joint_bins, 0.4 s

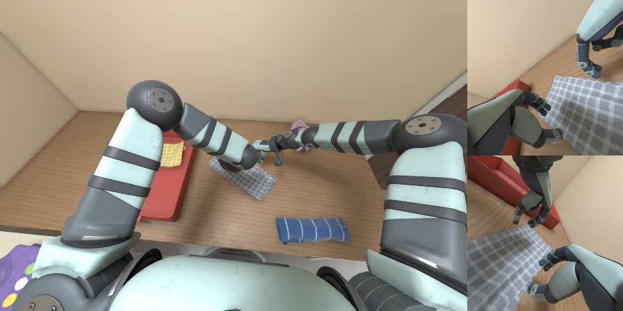R joints 112 25 35 95 0 -13 -70, 519 -55 63, -8 14 -99, 49 87 8, 34, tips 13 16 105, 20 62 105, 5 63 105, -8 34 56. L joints 115 -5 51 108 73 11 53, 468 62 69, 1 -3 -100, -84 -55 1, 34, tips 13 -16 105, 20 -63 105, 5 -63 105, -8 -34 56. Torso joints 716. Base. Head 5 55. Camera 127 5 638, 57 5 -82, 9 -100 0

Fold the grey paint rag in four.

119 103 132 104 137 118 136 109 128 128 128 128 128 128 128 128 128 128 128 128 127 95 121 129 127 115 198 109 128 128 128 128 128 128 128 128 128 128 128 128 128 128 128 128 128 128
